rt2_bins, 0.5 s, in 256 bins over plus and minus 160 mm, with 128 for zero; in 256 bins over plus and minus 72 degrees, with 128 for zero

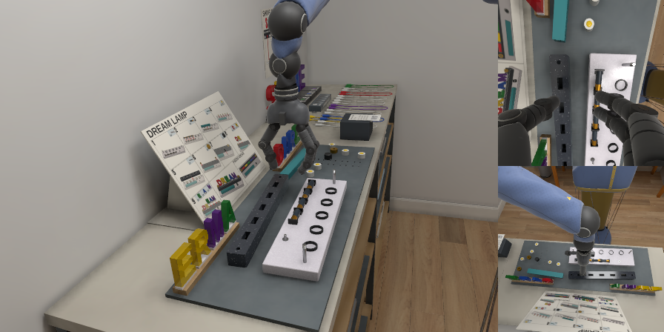R 663 -92 981, -1 0 -100, -100 1 1, 60, tips 0 -49 177, 15 34 178, -15 34 178. Base. Camera 373 836 1392, 37 -84 -39, -92 -37 -9

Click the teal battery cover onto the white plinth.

0 144 86 125 129 128 127 209 128 144 125 128 119 126 128 119 126 128 128 128
